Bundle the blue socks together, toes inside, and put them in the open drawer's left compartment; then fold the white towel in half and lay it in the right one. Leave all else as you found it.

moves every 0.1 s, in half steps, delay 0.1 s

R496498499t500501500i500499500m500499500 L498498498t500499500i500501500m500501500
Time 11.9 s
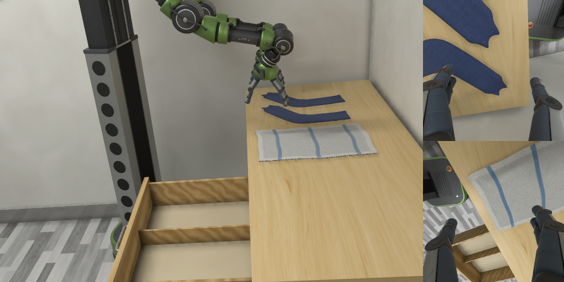C526 R532661660500600501593500464126t500425646i512574647m488574647e467576663 L543679767500600500407500536126t500575645i512426647m488426647e477594769

R503498497497510497500t500509500i500491500m500491500 L493496479497514497500t500491500i500509500m500509500
R514496491490526490500t500512500i500488500m500488500 L486490446494536493500t500488500i500512500m500512500
R526494486484544485500t500511500i500489500m500489500 L474484412490562490500t500489500i500511500m500511500
R531490483479556480500t500510499i500490499m500490499 L465478387487580487500t500489500i500511500m500511500
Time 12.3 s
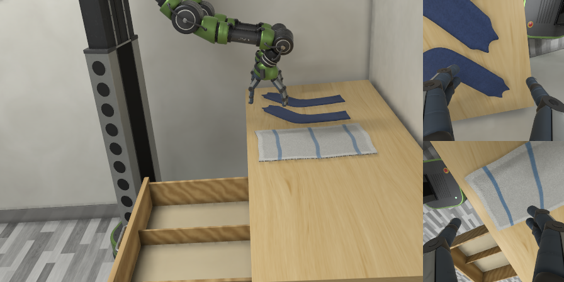C526 R534661660502600497590497457112t500435646i512564647m488564647e466577663 L542678762502600498411503546113t500566646i512436647m488436647e476595768

R533486482479564480500t500511500i500489500m500489500 L450474378487592489500t500489500i500511500m500511500
R531484485481570480500t500511500i500489500m500489500 L438468379487596489500t500489500i500511500m500511500
R528482490485572481500t500512500i500488500m500488500 L427464385490598492500t500489500i500511500m500511500
R525480494490574482500t500511500i500489500m500489500 L419460395492598493500t500489500i500511500m500511500
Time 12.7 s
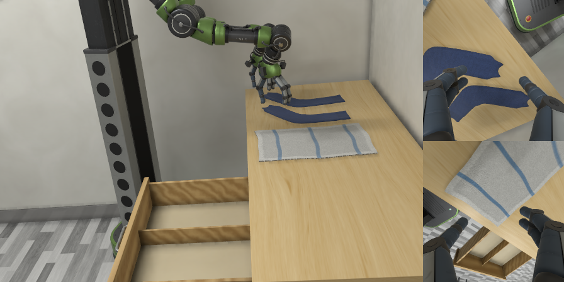C526 R539659656509598484568482429088t500447646i512552647m488552647e463580663 L534674742505599489445512583088t500553646i512448647m488448647e464598765

R520478498495576485500t500511500i500489500m500489500 L413458405495598495500t500489500i500511500m500511500
R517476502499576486500t500511500i500488500m500488500 L409454416497596495500t500489500i500512500m500511500
R514474507501578487500t500512500i500488500m500488500 L404450427499596496500t500489500i500512500m500512500
R511472512506578488500t500512500i500488500m500488500 L400446438501598496500t500488500i500512500m500512500
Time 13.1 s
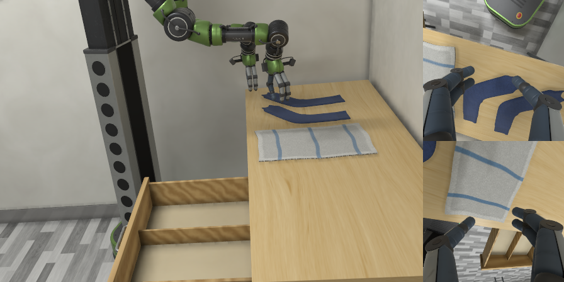C526 R543655656509597476531475408061t500460646i512538647m488538647e459582663 L520667727501599485497515599063t500540646i512461647m488461647e452600768

R510470518510578492500t500505499i500496499m500496499 L399442451503598495500t500495499i500503499m500503499
R507470523517576492500t500516496i500487497m500487497 L399440461507598494500t500484496i500512498m500512498
R507466529523576493500t500504499i500497499m500497499 L402434473508596492500t500497499i500502499m500502499
R506464536527576494500t500515496i500489498m500489498 L404430482512596491500t500486497i500511498m500512498
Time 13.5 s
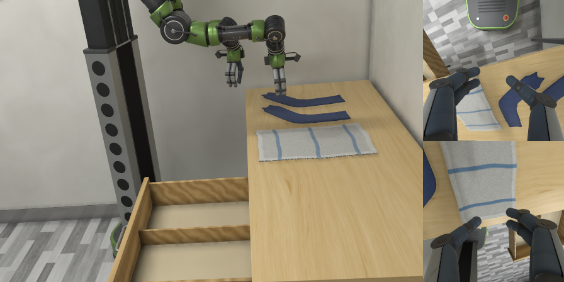C526 R545651659503598479487480403037t500473644i512527645m488527645e456585664 L504658718496599489551512585039t500527644i512471646m488471646e443600775

R505462540530574495500t500496502i500502502m500502502 L408428494512594489500t500502502i500499501m500499501
R508460543530570497500t500495502 L414428501514590489500t500504502m500499501
R506468536526554498500 L433442505512570491500t500507502
R503480524516534498500 L460464505507542494500
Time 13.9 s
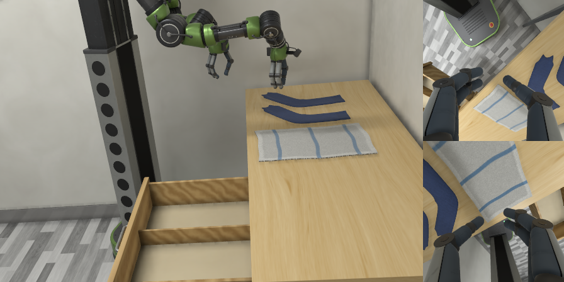C526 R546645665500600495448495414036t500473645i512526647m488526647e452587664 L490646717499600498587502549037t500527645i512473646m488473646e438599786

Ri500501500m500501500 L484486502504518499500
L496496499
hold
hold
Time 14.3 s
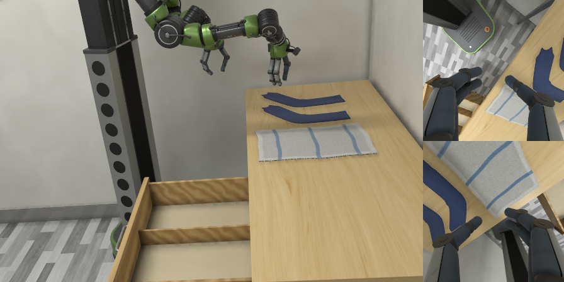C526 R547643668500600500440500420040t500471646i512527647m488527647e450588664 L487643717500600500593500537040t500529646i512472647m488472646e438598790

hold
hold
R494496501 L496498501
L494498501
R494498499
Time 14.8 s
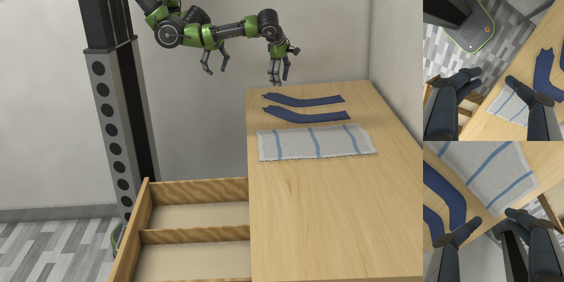C526 R547643668500600500440500420040t500471646i512528647m488528647e450588664 L486643717500600500593500537040t500529646i512472647m488472646e438598790

R496498499
hold
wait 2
B501500500
B506503503
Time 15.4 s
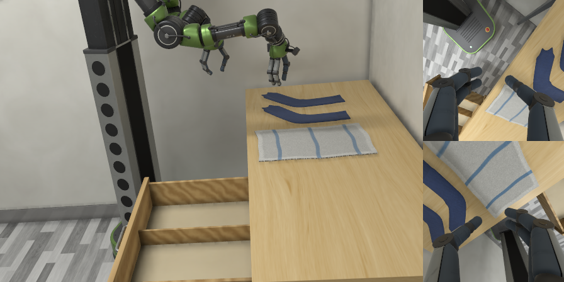C526 R546643667500600500440500420040t500471646i512528647m488528647e450588664 L486643717500600500593500537040t500529646i512472647m488472646e438598790

B516508509
B527513515
B537518520
B545522524
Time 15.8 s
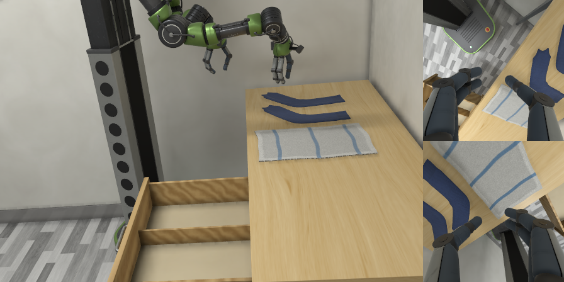C526 R552642671501600500442500419040t500471646i512528647m488528647e458588666 L491642719500600500592499539040t500529646i512472647m488472646e443598791

B551526528
B554527529
B555527530
B553526529
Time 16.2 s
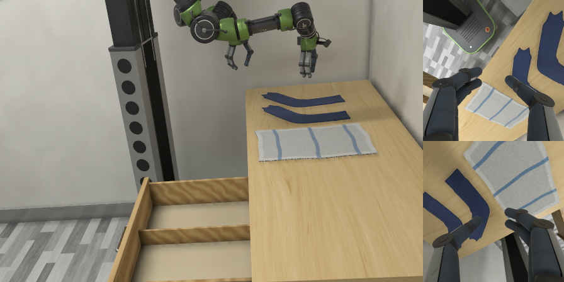C526 R580643684500600500448500415040t500471646i512528647m488528647e484588672 L516643728500600500589500546040t500529646i512472647m488472646e460598796

B549524527
B542521523
B534517519
B524512513
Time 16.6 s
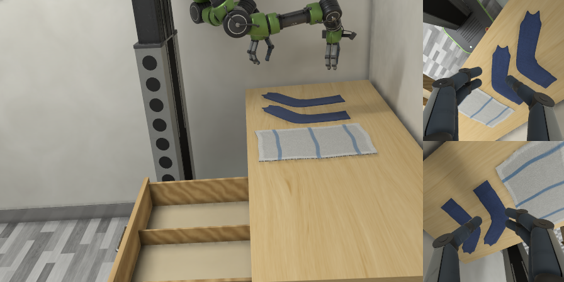C526 R606643701500600500455500411040t500471646i512528647m488528647e511588680 L538643739500600500585500553040t500529646i512472647m488472646e477598803

B513507507
hold
hold
L494498496
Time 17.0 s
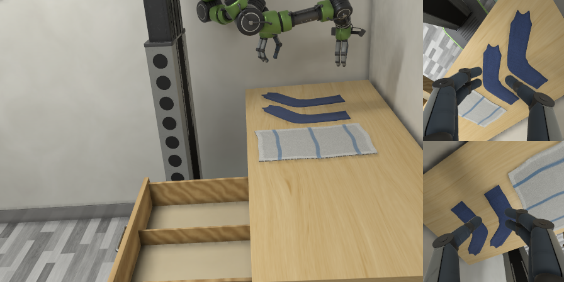C526 R614643707500600500457499410040t500471646i512528647m488528647e519589684 L545643744499600500583500555040t500529646i512472647m488472646e483598806

hold
hold
hold
hold
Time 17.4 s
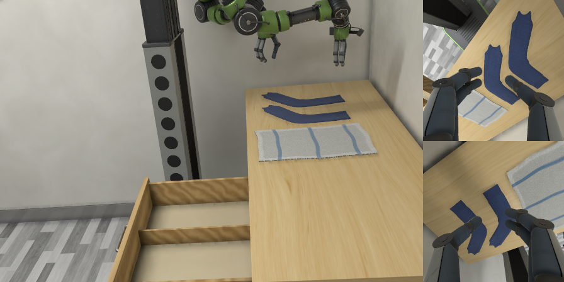C526 R613643706500600500457500410040t500471646i512528647m488528647e520588684 L544643743500600500584500555040t500529646i512472647m488472646e483598805

hold
hold
hold
hold
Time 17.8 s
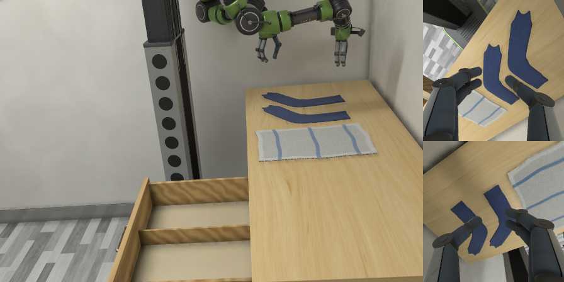C526 R614643706500600500457500410040t500471646i512528647m488528647e520588684 L545643743500600500583500555040t500529646i512472647m488472646e483598805

hold
hold
R498502500 L498502500
R496508500e500510500 L498510500e500510500
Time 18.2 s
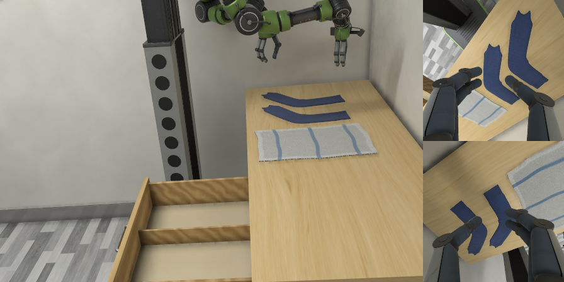C526 R614643706500600500457500410040t500471646i512528647m488528647e520588684 L545643743500600500583500555040t500529646i512472647m488472646e483598805

R496520500e502522500 L496522500e500524500
R496536500e502538500 L496536500e500540498
R498550500e502548500 L498548500e500550498
R500562500e502552500 L498560500e500554500
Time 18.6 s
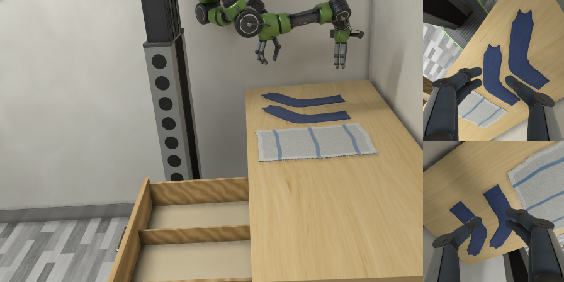C526 R613646706500600500457500410040t500471646i512528647m488528647e519591684 L545646743500600500583500555040t500529646i512472647m488472646e483601805

R500566500e502554500 L500566500e500556500
R498562500e502554500 L498564500e500556500
R496556500e502554500 L498558500e500556500
R496550500e500554500 L496552500e500554500
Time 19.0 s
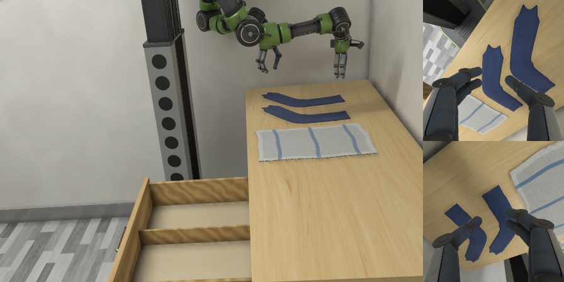C526 R614657706500600500457500410040t500471646i512528647m488528647e520600684 L545656743500600500584500555040t500529646i512472647m488472646e483610805

R498552500e502554500 L498552500e500554498
R498554500e502554500 L498554500e500556498
R498556500e502554500 L498556500e500556498
R498552500e502554500 L498554500e500556498
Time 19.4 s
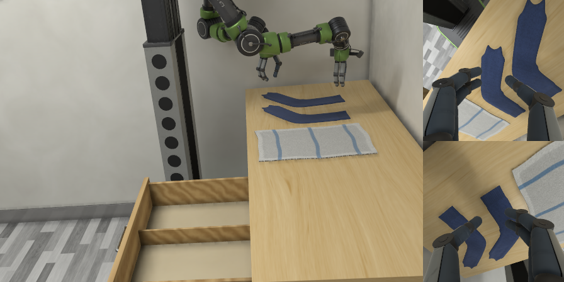C526 R613665706500600500457500410040t500471646i512528647m488528647e520609684 L545665743500600500583500555040t500529646i512472647m488472646e483619805

R498552500e502554500 L498552500e500556498
R498552500e502554500 L498552500e500556498
R498552500e502554500 L498552500e500556498
R498552500e502554500 L498554500e500556498
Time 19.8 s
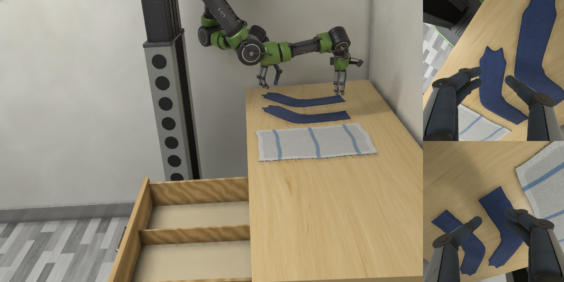C526 R613674706500600500457500410040t500471646i512528647m488528647e520618684 L545674743500600500583500555040t500529646i512472647m488472646e483628805

R498552500e502554500 L498554500e500556498
R498552500e502554500 L498554500e500556498
R498554500e502554500 L498554500e500556498
R498550500e502554500 L498550500e500556498
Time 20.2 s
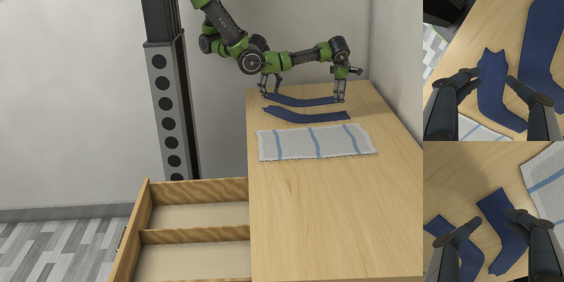C526 R613683706500600500457500410040t500471646i512528647m488528647e520627684 L545683743500600500583500555040t500529646i512472647m488472646e483637805

R498542500e502554500 L498542500e502556498
R498528500e502540500 L498528500e502542498
hold
hold
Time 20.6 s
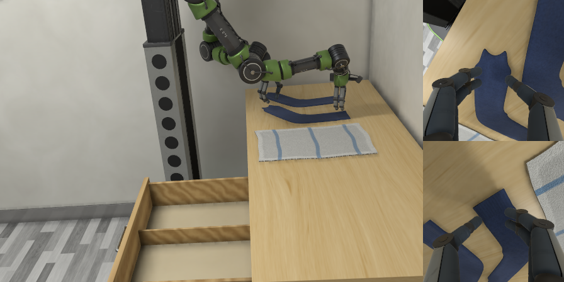C526 R613691706500600500457500410040t500471646i512528647m488528647e520636684 L545691743500600500583500555040t500529646i512472647m488472646e483646805

hold
hold
R498508498500498500500 L498508498500498500500
R498520496500494500500 L500518498500494500500
R500528496500492500500 L500528496500492500500
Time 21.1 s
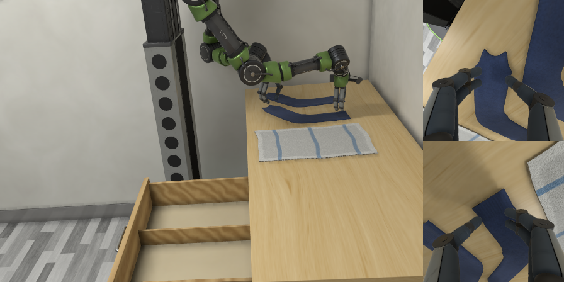C526 R613692706500600500457500410040t500471646i512528647m488528647e520637684 L545692743500600500583500555040t500529646i512472647m488472646e483647805

R500532496500492500500 L500532496500492500500
R500530496 L498528496500494498500
R498526498500496500500 L498524498
R498520498 L498518498
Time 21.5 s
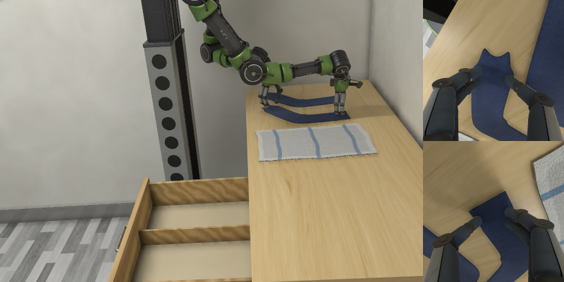C526 R614697706500600500461500408040t500471646i512528647m488528647e521636684 L545696743500600500581500559040t500529646i512472647m488472646e483647804

R498516500 L498514500500498500500
R498514500 L498512500
R498512500
R498510500
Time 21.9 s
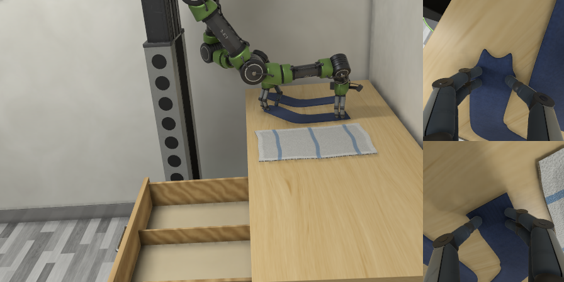C526 R614700706500600500462500408040t500471646i512528647m488528647e521636684 L545699743500600500580500560040t500529646i512472647m488472646e484647804

L500502500
Ri500501500 L500504500
R498506500m500501500 L500506500
L500508500
